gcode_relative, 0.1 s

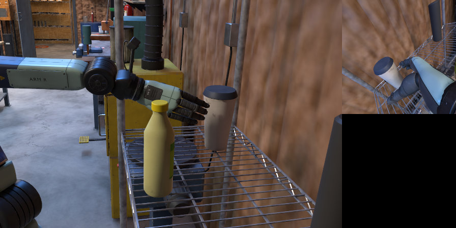R 486 34 141, 73 51 -45, 57 -82 0, 96, tips 15 -12 123, 21 106 124, 4 106 125, -13 107 122, -28 104 102. Camera 265 -751 404, 21 92 -34, 98 -21 3

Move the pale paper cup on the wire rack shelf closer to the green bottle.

G91 G1 X13.7 Y-3.1 Z-5.4 A0.0 B0.1 C-2.1 S96.0
